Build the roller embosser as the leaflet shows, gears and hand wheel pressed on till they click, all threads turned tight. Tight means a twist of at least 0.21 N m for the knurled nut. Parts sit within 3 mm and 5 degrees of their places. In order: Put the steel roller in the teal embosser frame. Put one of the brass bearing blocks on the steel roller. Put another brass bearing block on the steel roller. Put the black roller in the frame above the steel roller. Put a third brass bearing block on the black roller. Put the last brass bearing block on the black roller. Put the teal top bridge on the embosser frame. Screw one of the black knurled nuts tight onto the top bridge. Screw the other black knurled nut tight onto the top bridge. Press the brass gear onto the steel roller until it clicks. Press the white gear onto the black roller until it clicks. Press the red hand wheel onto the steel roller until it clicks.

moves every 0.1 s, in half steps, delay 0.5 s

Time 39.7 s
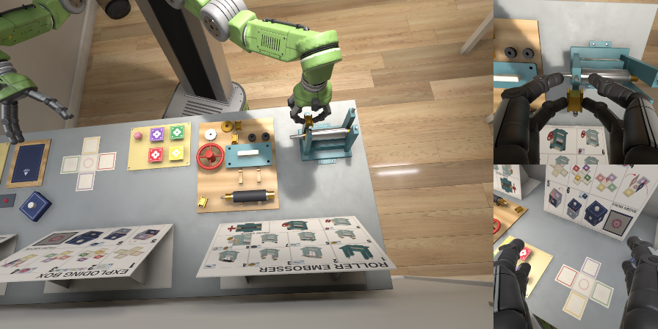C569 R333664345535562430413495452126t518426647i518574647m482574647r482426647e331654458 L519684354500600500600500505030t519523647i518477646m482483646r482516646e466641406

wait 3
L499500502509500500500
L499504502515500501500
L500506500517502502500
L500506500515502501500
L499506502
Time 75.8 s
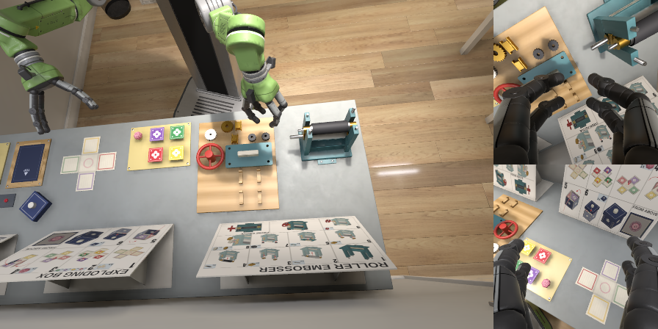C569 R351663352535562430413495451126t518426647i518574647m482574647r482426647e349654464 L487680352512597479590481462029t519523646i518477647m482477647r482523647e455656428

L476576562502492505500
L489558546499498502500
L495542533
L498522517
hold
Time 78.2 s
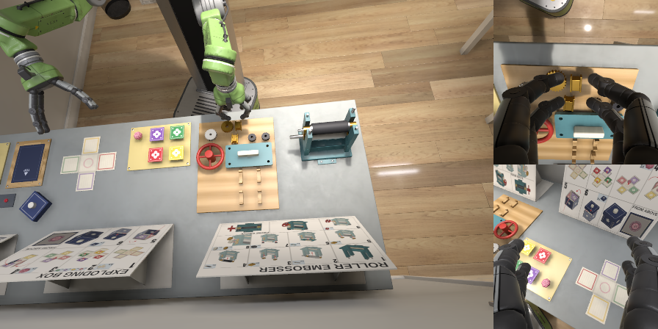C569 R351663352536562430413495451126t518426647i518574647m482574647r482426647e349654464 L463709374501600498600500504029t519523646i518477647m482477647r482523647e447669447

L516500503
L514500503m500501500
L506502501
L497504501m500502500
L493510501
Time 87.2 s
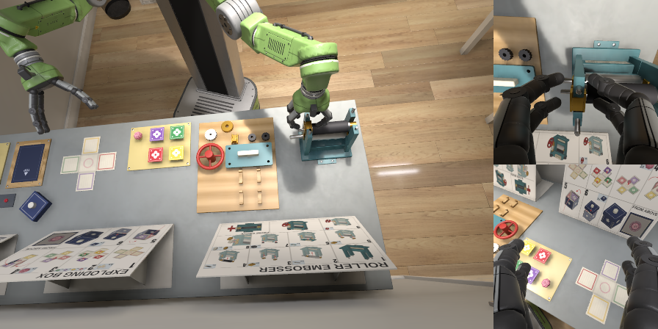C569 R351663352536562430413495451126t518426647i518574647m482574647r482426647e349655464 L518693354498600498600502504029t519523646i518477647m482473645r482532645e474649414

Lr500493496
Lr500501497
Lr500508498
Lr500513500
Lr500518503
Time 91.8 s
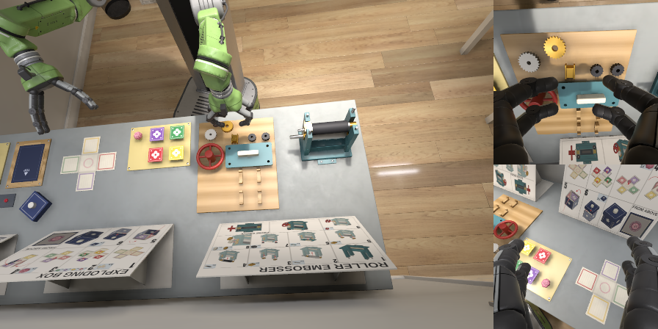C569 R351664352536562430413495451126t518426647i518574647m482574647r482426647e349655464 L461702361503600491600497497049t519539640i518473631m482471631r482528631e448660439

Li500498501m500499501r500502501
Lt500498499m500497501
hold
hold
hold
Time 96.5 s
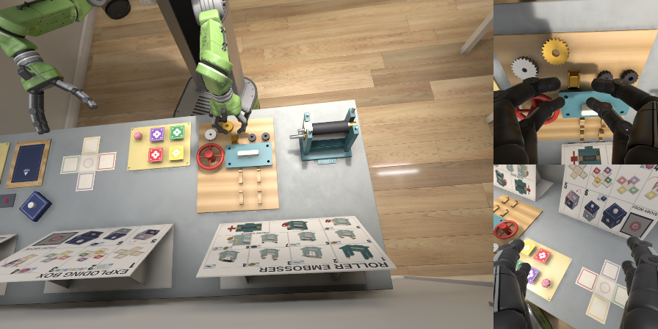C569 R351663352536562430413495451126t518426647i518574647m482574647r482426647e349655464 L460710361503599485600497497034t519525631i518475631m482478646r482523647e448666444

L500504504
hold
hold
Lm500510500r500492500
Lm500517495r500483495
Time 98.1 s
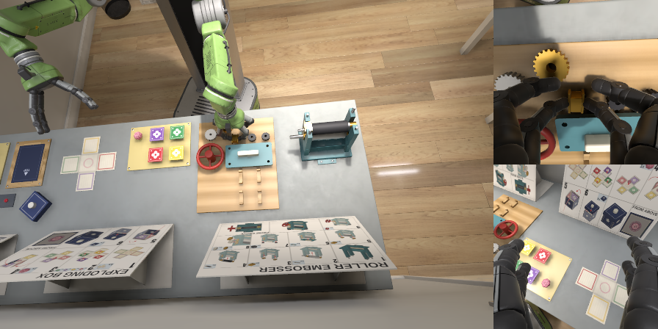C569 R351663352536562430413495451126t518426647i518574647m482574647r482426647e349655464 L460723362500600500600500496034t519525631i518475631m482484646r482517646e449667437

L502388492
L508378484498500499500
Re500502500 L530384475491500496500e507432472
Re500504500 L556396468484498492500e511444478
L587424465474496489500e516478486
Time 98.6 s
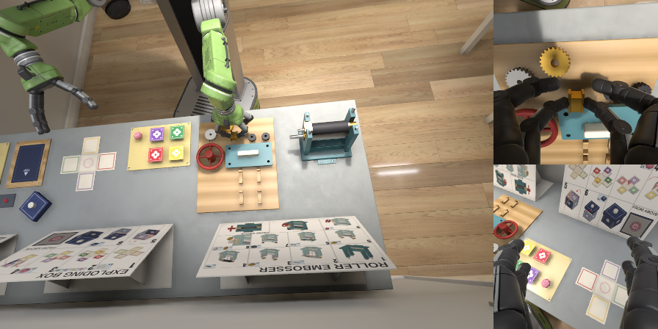C569 R351663352536562430413495451126t518426647i518574647m482574647r482426647e349655464 L460716361500600500600500496034t519525631i518475631m482484646r482517646e449665437

Re499498502 L608450466469496487500
L619466472471496486500
L624468479476496486500
L626474489484496488500
L629478497492496489500
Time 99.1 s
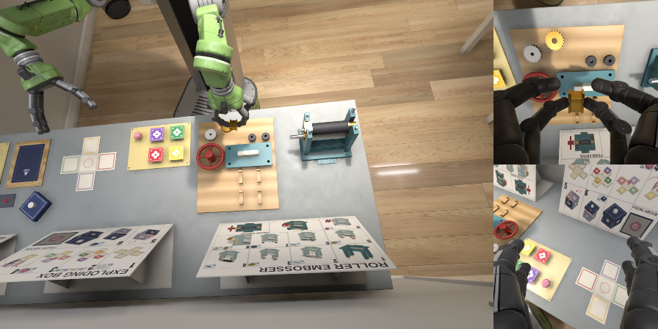C569 R351663352536562430413495451126t518426647i518574647m482574647r482426647e349655464 L466687356503600493600497497034t519525631i518475631m482484646r482517646e450651431

L628482503500496491500
L630484508505496494500
L629486515509496500500
L631488520513494504500
L629490524517496506500
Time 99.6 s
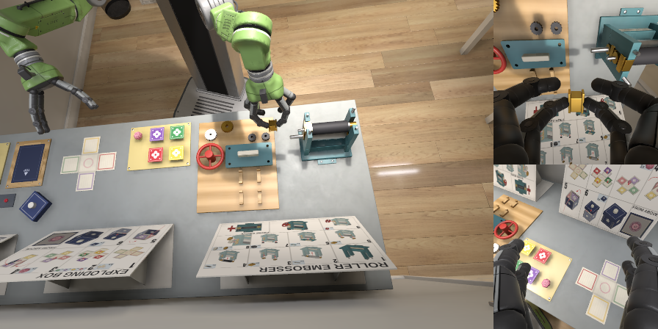C569 R351663352536562430413495451126t518426647i518574647m482574647r482426647e349655464 L493678349513596473599487501034t519525631i518475631m482484646r482517646e458653427

L622496524520496510500
L596520518522498513500
L565542512522498515500
L531550509517498515500
L509538504511500510500
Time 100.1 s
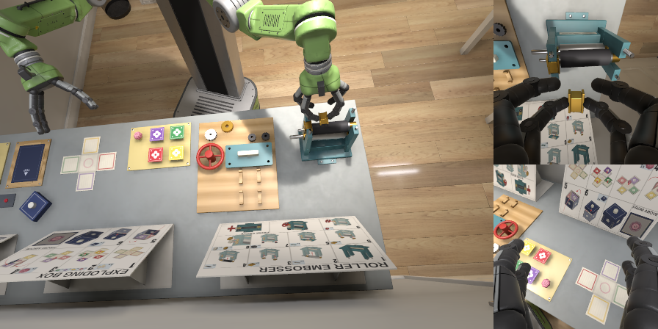C569 R351663352536562430413495451126t518426647i518574647m482574647r482426647e349655464 L530675351515597479599485504034t519525631i518475631m482484646r482517646e474645417

L496520503506500505500
hold
L496498503
hold
L499498502498500499500
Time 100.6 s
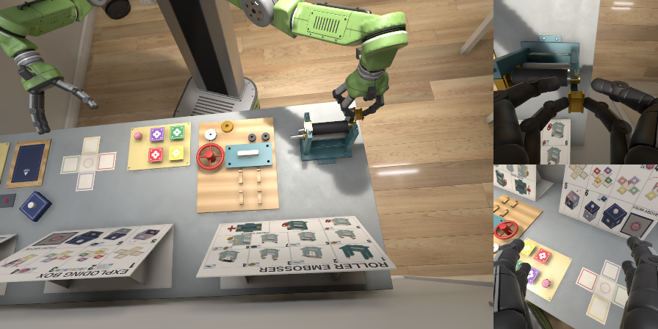C569 R351663352536562430413495451126t518426647i518574647m482574647r482426647e349655464 L552682355502600497600498505034t519525631i518475631m482484646r482517646e494632407

hold
hold
hold
hold
hold
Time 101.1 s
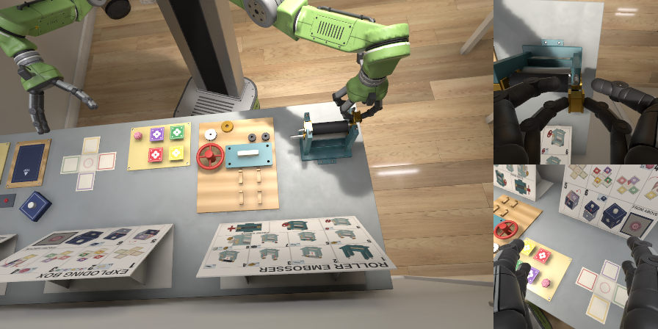C569 R351663352536562430413495451126t518426647i518574647m482574647r482426647e349655464 L552684355500600500600500505034t519525631i518475631m482484646r482517646e495632406

hold
L498496504
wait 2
L496498503
L496498503502500501500
L496502503507502499500
L498506504513502500500
L499508502518502500500
L499506502515502501500
L496506503509502500500
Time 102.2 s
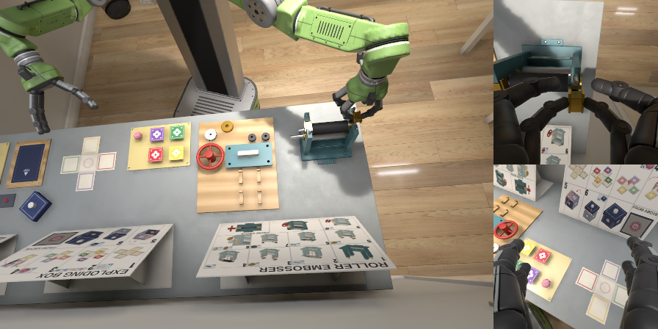C569 R351663352536562430413495451126t518426647i518574647m482574647r482426647e349655464 L552684355500600500600500505034t519525631i518475631m482484646r482517646e494632406

L498506504501500498500
L498506504489500499500
L497504505479500498500
L497504505479500498500
L497506505485500499500
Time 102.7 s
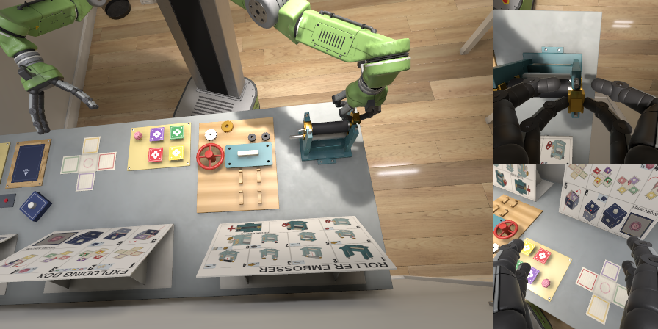C569 R351663352536562430413495451126t518426647i518574647m482574647r482426647e349655464 L552687355500599511600500503034t519525631i518475631m482484646r482517646e496629402

L499508502
L499510502
L501510503500500496500
L500506504501500489500
L498502504500500487500
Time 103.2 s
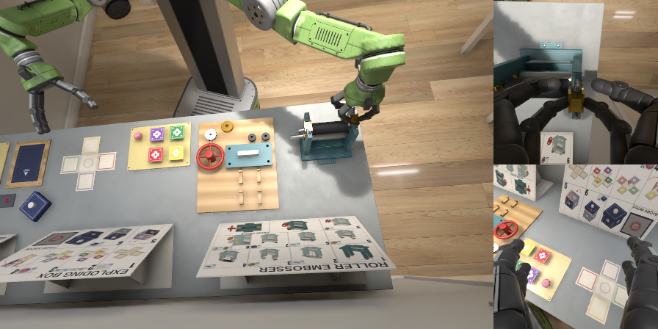C569 R351663352536562430413495451126t518426647i518574647m482574647r482426647e349655464 L551689355501600502600499503034t519525631i518475631m482484646r482517646e494634406

L498502504499500488500
L500504504
L501506503
L502504501499500506500
L501504503499500511500
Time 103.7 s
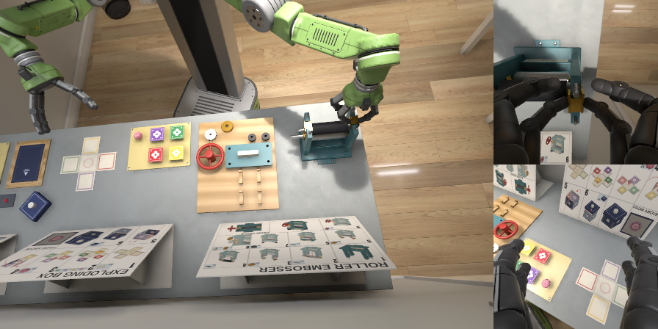C569 R351664352535562430413495451126t518426647i518574647m482574647r482426647e349655464 L552692355504600499600496503034t519525631i518475631m482484646r482517646e492638408

L501504503500500509500
hold
hold
Lm500497499r500504499
Lm500491499r500511500
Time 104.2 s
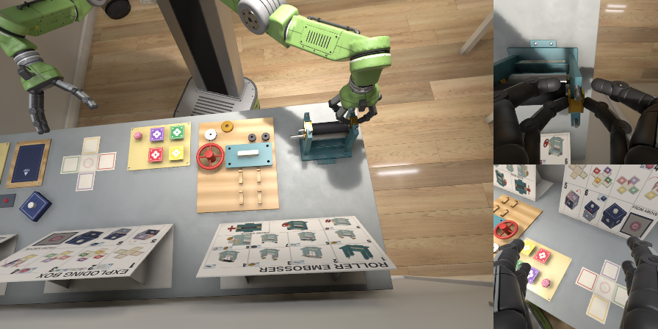C569 R351663352536562430413495451126t518426647i518574647m482574647r482426647e349655464 L552693355507600499600493503034t519525631i518475631m482485645r482517646e491640408

Lm500491498r500511499
Lm500489499r500511500
Lm500486501r500502500
Lm500482503r500498501
Lm500487503r500496501
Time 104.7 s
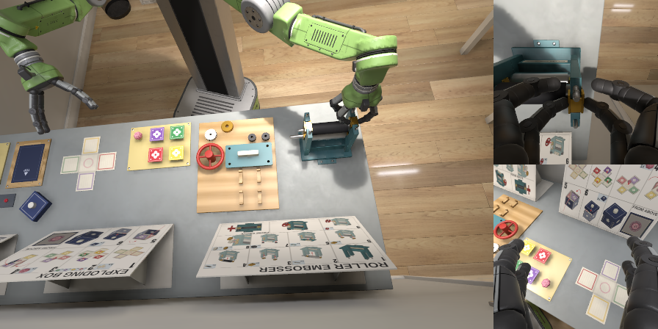C569 R351664352536562430413495451126t518426647i518574647m482574647r482426647e349655464 L552693355504600499600497503034t519525631i518475631m482483644r482519646e493638408

Lm500494503
Lm500503503
Lm500508503
Lm500509503
Lm500511501
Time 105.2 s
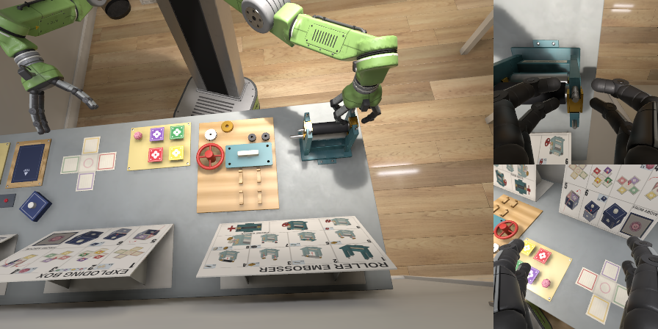C569 R351663352536562430413495451126t518426647i518574647m482574647r482426647e349655464 L552693355504600499600497503034t519525631i518475631m482470643r482528646e493638408

Lm500515498
Lm500515496
Lm500508496
Lm500497497
Lm500491498
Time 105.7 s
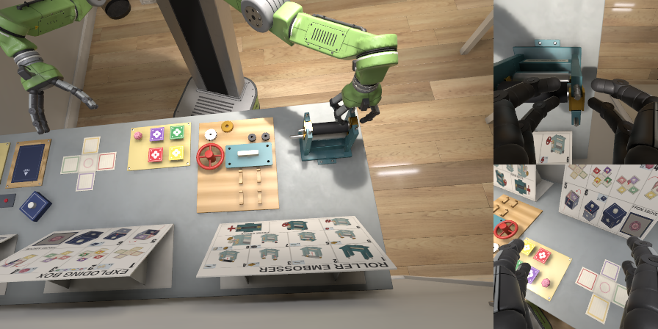C569 R351663352536562430413495451126t518426647i518574647m482574647r482426647e349655464 L552692355503600498600497503034t519525631i518475631m482470647r482525647e493638407

Lm500487500
L498484504m500482503
L498468504m500485503
L499446502m500496503
L499432502m500506502
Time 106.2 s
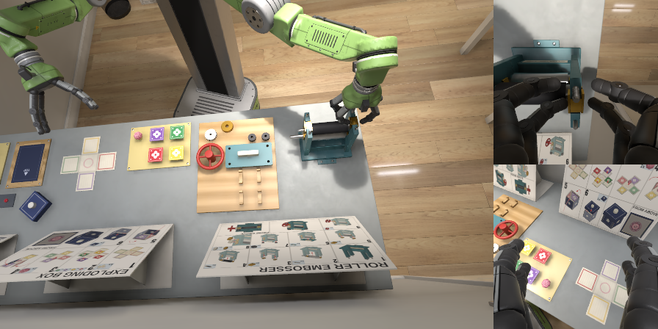C569 R351663352536562430413495451126t518426647i518574647m482574647r482426647e349655464 L552693355503600499600497503034t519525631i518475631m482481642r482525647e493638408

L499426502m500510501r500501500
L498432504m500508501
L498444504
Re501502498 L498460504e504468497
L499478502
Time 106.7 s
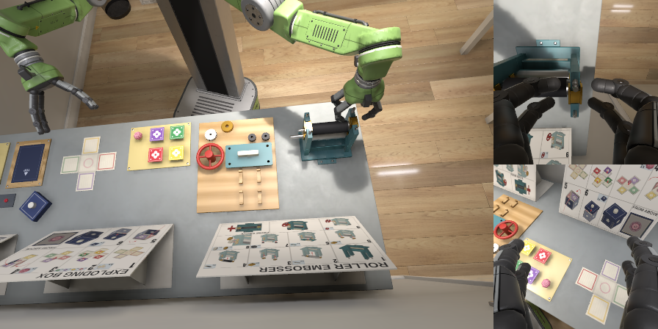C569 R351663352536562430413495451126t518426647i518574647m482574647r482426647e349655464 L552686355504600499600496503034t519525631i518475631m482464645r482525647e493636408

hold
hold
L498498504
hold
Lt500505505i500495505m500495502r500506502
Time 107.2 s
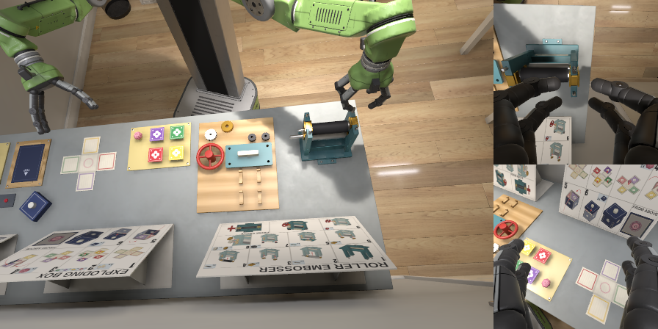C569 R351664352536562430413495451126t518426647i518574647m482574647r482426647e349655464 L552672356504600499600496503034t519525631i518475631m482473647r482526647e494628407

Lt500519514i500481514m500480504r500520504
Lt500537516i500464516m500464502r500536502
Lt500537510i500461510m500461498r500539498
Lt500528502i500475503m500472496r500528496
Lt500514498i500487498
Lm500495498
Li500497499
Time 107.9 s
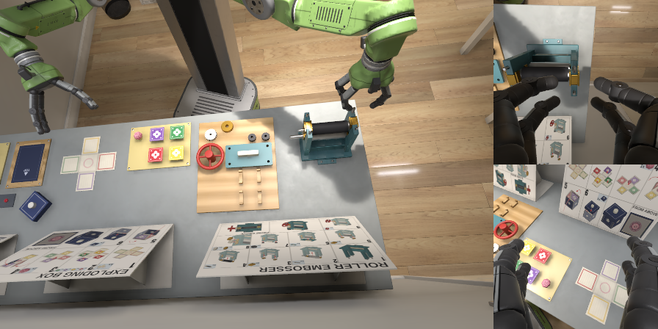C569 R351663352536562430413495451126t518426647i518574647m482574647r482426647e349655464 L552672356503600499600497503049t519532638i518467638m482467649r482534649e494626407

hold
L496498503t500495501i500503500m500502500r500498500
L485498499497506496500t500488501i500509500m500507500r500493500
L470498494495514493500t500487500i500512500m500512500r500489500
L448498488491526487500t500490500i500511500m500511500r500490500
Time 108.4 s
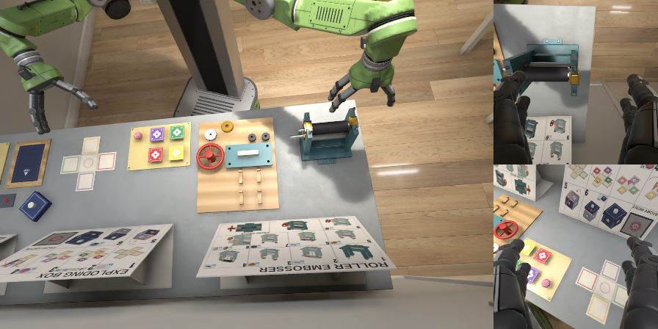C569 R351663352536562430413495451126t518426647i518574647m482574647r482426647e349655464 L552672356503600499600497503126t519574647i518428647m482427647r482573647e494626407

L431498482488536483500t500494499i500511499m500511499r500490499
L415498478486544479500t500495500i500511500m500511500r500490500
L407498476484548479500t500496500i500512500m500511500r500490500
L401500475482552478500t500494500i500512500m500512500r500489500
L401500474484552479500t500493500i500512500m500512500r500489500
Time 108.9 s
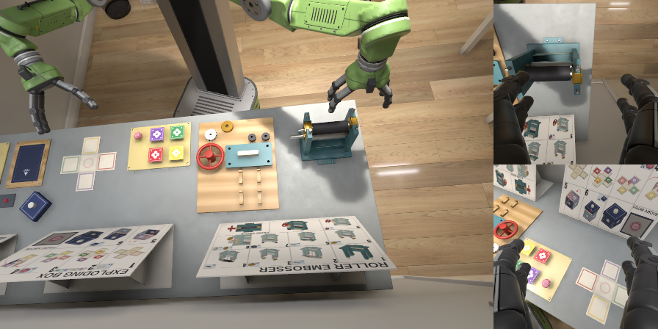C569 R351663352535562430413495451126t518426647i518574647m482574647r482426647e349655464 L549672355506600497600494498112t519563647i518435647m482434647r482566647e491629408

L401502475486554480500t500492500i500512500m500512500r500489500
L399506479491556482500t500492500i500512500m500512500r500489500
L397510483498556486500t500491500i500512500m500512500r500488500
L397512487505556489500t500491500i500512500m500512500r500488500
L400516495512558493500t500490500i500511500m500512500r500487500
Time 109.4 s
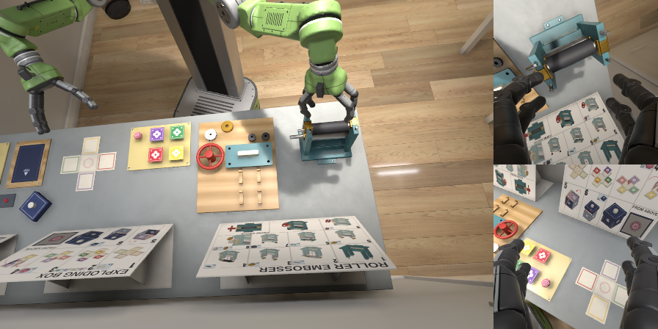C569 R351664352535562430413495451126t518426647i518574647m482574647r482426647e349655464 L528672348520596478589473463085t519554647i518453647m482452647r482550647e472642417

L401516498516558495500t500488500i500505500m500505500r500493500
L401522498518556495500t500488500i500504500m500504500r500494500
L403530497516556495500t500491500i500501500m500501500r500498500
L418562500512546495500t500493498i500513496m500514496r500485496
L437592500505536494500t500498500i500501500m500501500r500498500
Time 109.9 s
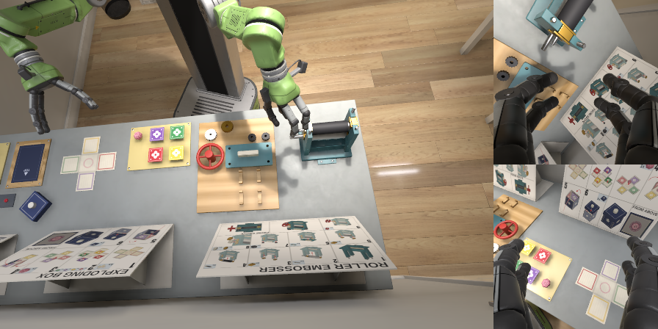C569 R351663352535562430413495451126t518426647i518574647m482574647r482426647e349655464 L505673342520591464560459431057t519542647i518469647m482468647r482534647e458650427

L463604502499520497500t500495499i500505499m500505499r500494498e487538531
L485596504494508499500t500499501i500494502m500495502r500505502e489532535
L498574504491500500500i500496501m500496501r500504501
L503552504
L503526504496498500500
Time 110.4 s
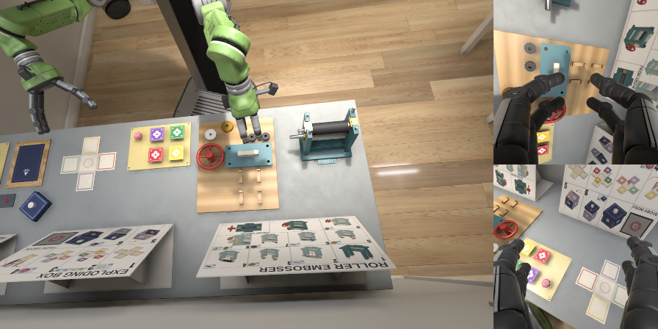C569 R351663352535562430413495451126t518426647i518574647m482574647r482426647e349655464 L479680341509595469515468406031t519525647i518478647m482477647r482524647e452650429

L501510503
hold
hold
hold
hold
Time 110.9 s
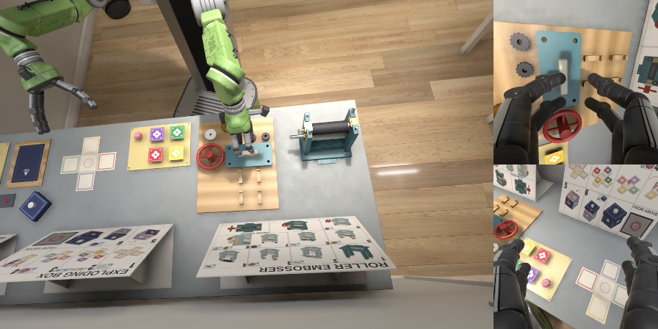C569 R351663352536562430413495451126t518426647i518574647m482574647r482426647e349655464 L472704341508594466502466406027t519522647i518479646m482479647r482521647e450658436

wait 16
L502500501
hold
hold
hold
L499502502506502501500
L499508502514502503500
L500514500522500504500
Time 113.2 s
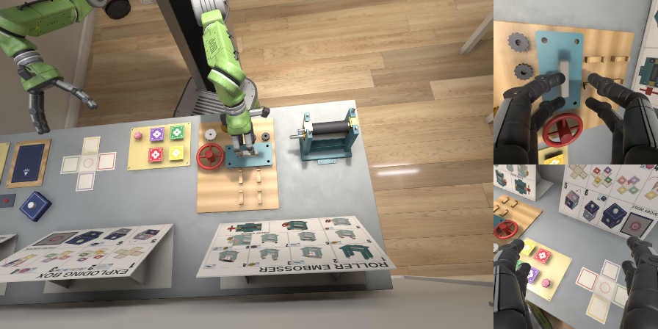C569 R351663352536562430413495451126t518426647i518574647m482574647r482426647e349655464 L472705341508594466503465406028t519522647i518479646m482478647r482522647e450658436

L501518498528500507500
L499520497532502507500
L501524498534502508500
L500530500528502507500
L499536502518500504500
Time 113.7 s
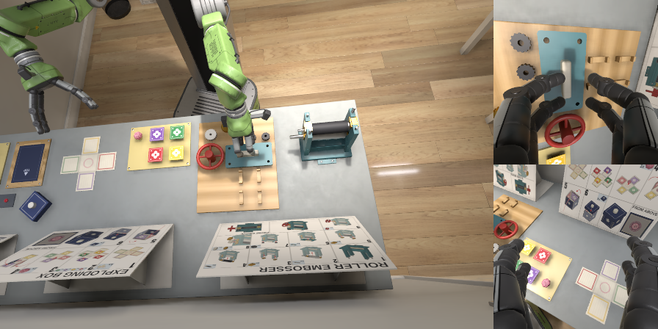C569 R351663352536562430413495451126t518426647i518574647m482574647r482426647e349655464 L472707341507596472502472404028t519522647i518478647m482478647r482522647e450658434

L498534504
L498526504
L500514504
hold
L499498502500500500500
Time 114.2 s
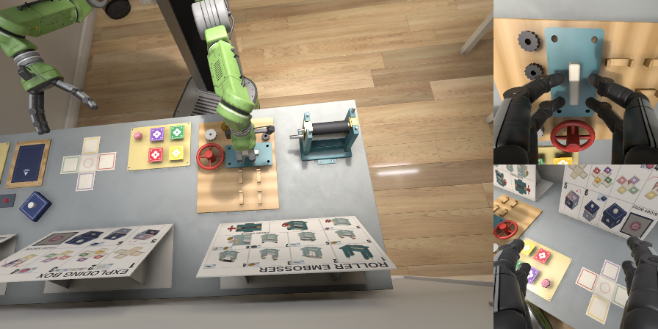C569 R351664352536562430413495451126t518426647i518574647m482574647r482426647e349655464 L472714340500600498502498400028t519522647i518478647m482478647r482522647e454653418

hold
hold
Lt500497500i500503500m500503500r500497500
Lt500494500i500505500m500505500r500494500
Lm500505500
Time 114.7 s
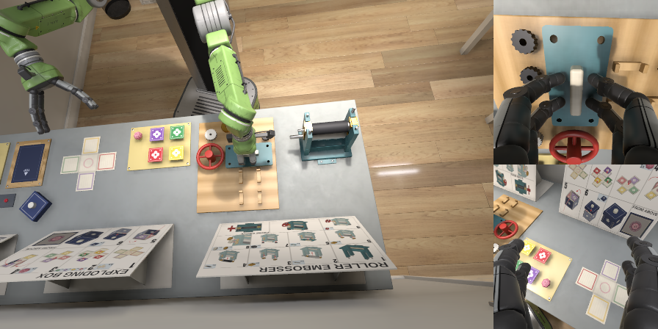C569 R351663352536562430413495451126t518426647i518574647m482574647r482426647e349655464 L472719341500600500502500400028t519522647i518478647m482478647r482522647e455654416

Lt500495500i500505500m500505500r500494500
Lt500495500i500505500m500505500r500494500
Lt500495500i500505500m500505500r500494500
Lt500499500i500501500m500506500r500499500
Lt500487494i500518492m500519492r500481491
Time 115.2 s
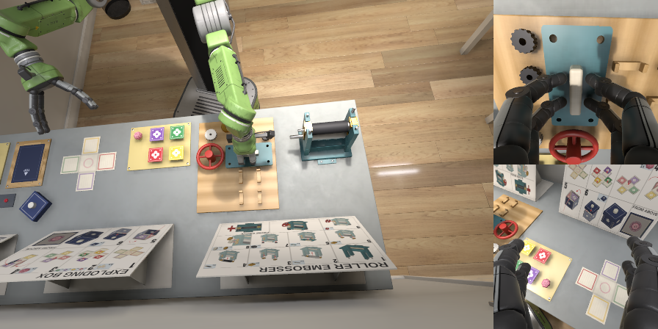C569 R351663352536562430413495451126t518426647i518574647m482574647r482426647e349655464 L472719341500600500502500400023t519519647i518481647m482480647r482520647e455654416

Lt500475486i500535479m500535479r500464478
Lt500466477i500545466m500545465r500453464
Lt500467478i500544467m500544466r500454465
Lt500468480m500544467r500455467
hold
hold
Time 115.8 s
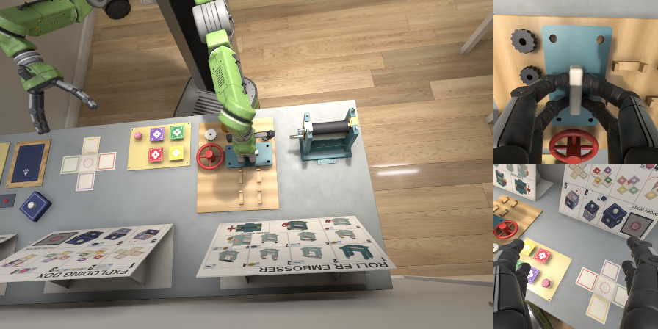C569 R351663352536562430413495451126t518426647i518574647m482574647r482426647e349655464 L472719341500600500502500400013t519514647i518485647m482486648r482514648e455654416

hold
hold
hold
L499494502
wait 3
L508492502
L514482503
L513462502
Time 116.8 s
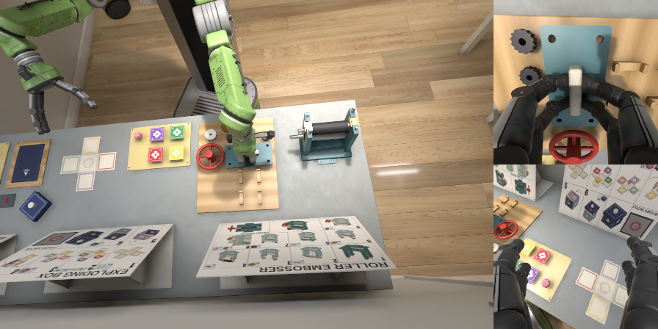C569 R351663352536562430413495451126t518426647i518574647m482574647r482426647e349655464 L472719341500600500502500400009t519512646i518487646m482488646r482512646e455654416

L504442502
L499412502
L498392504
L504374502498500499500
L517370502496500496500
L552384503485500490500
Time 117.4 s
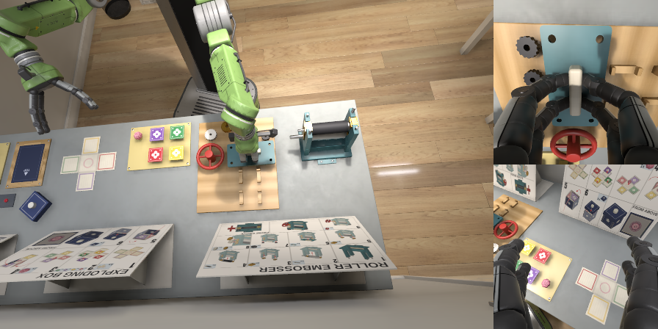C569 R351664352536562430413495451126t518426647i518574647m482574647r482426647e349655464 L474716341500600500502500400009t519512646i518487646m482488646r482512646e455653416

L589408506476500486500
L615432510470498483500
L626448511472498484500
L632462518483498489500
L632468523496498496500
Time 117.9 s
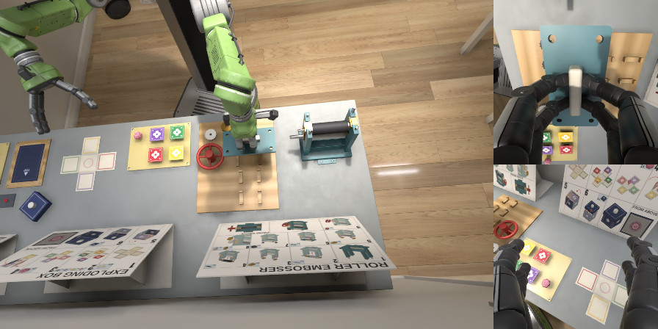C569 R351664352536562430413495451126t518426647i518574647m482574647r482426647e349655464 L476689341501600497502497400009t519512646i518487646m482488646r482512646e456642415

L631472529509498500500
L627480532518498504500
L607502528526498511500
L580526524528500516500
L542538514522500513500
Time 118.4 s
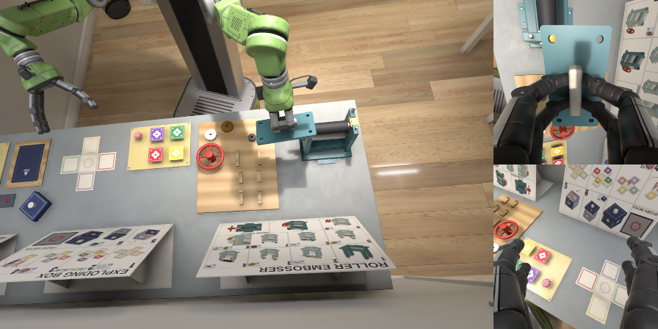C569 R351663352536562430413495451126t518426647i518574647m482574647r482426647e349655464 L505672342513596476502476403009t519512646i518487646m482488646r482512646e463640420

L514536507515500510500
L496520503
L495504502502500501500
Lt499469481m500544466
hold
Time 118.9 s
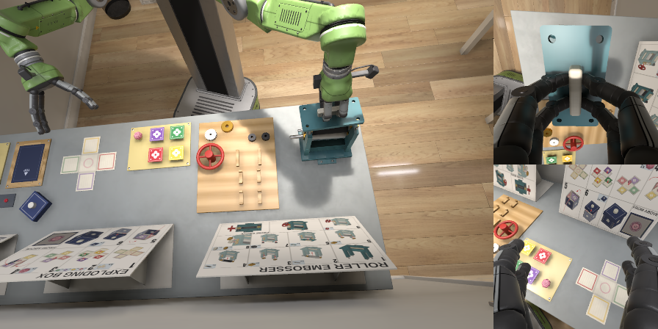C569 R351663352536562430413495451126t518426647i518574647m482574647r482426647e349655464 L534672349505600493504493400009t519512646i518487646m482488646r482512646e481628410

hold
hold
hold
hold
hold
